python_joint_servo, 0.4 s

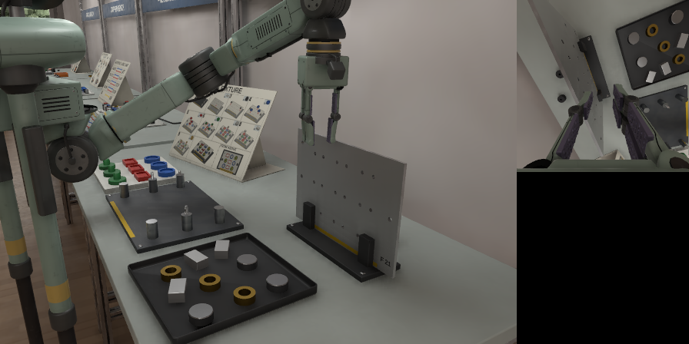R joints 24 119 80 60 68 112 32, 521 -490 1112, -1 -1 -100, -83 55 1, 34. Torso joints 614. Base. Camera -142 -1000 1305, 66 68 -31, 72 -70 0
arm.servo_j([0.418, 2.073, 1.391, 1.052, 1.182, 1.948, 0.562])
arm.gripper.move(0.034)
torso.move(0.614)
base.move(0.000, 0.000, 0.000)

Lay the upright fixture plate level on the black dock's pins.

arm.servo_j([0.588, 2.098, 1.496, 0.706, 1.254, 1.990, 0.497])
